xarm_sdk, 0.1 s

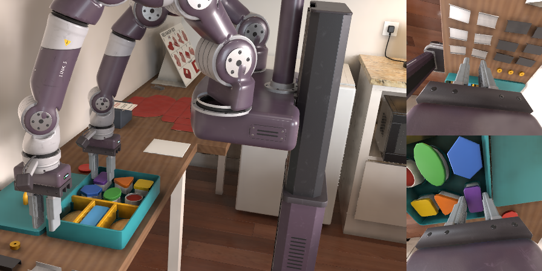R 414 19 51, -1 0 -100, 100 -1 -1, 38. L 360 424 147, -1 0 -100, 100 -1 -1, 24. Base. Camera -76 1163 669, 16 -92 -37, -98 -20 6
right.set_servo_cartesian([413.8, 18.6, 51.5, -179.7, 0.1, 89.4])
right.set_gripper_position(347)
left.set_servo_cartesian([360.4, 424.2, 147.1, -179.5, -0.1, 89.4])
left.set_gripper_position(216)
base.move(0.0, 0.0, 0.0)

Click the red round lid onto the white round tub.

right.set_servo_cartesian([423.0, 8.7, 74.7, -179.6, 0.2, 94.9])
left.set_servo_cartesian([360.5, 424.2, 147.0, -179.5, -0.1, 89.3])
base.move(0.0, 0.1, 0.0)
